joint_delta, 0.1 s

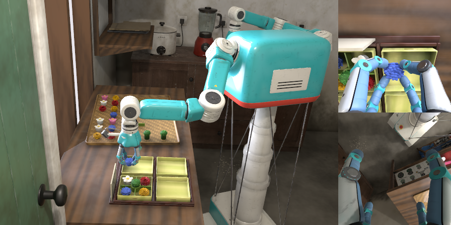R joints 91 19 -58 98 92 -105 7, 353 21 280, 0 0 -100, 0 100 0, 126, tips 0 -73 123, 72 0 123, 0 72 123, -72 0 123. L joints -57 32 72 79 -114 93 -51, -199 719 68, 2 1 -100, 89 45 2, 29, tips 0 21 123, 24 0 123, 0 -22 123, -22 0 123. Torso joints 473. Base. Camera -1272 978 792, 84 -32 -43, -33 -94 5

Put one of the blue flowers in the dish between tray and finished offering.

L502497496501498496500485t500498499i497500499m500504499r503500499
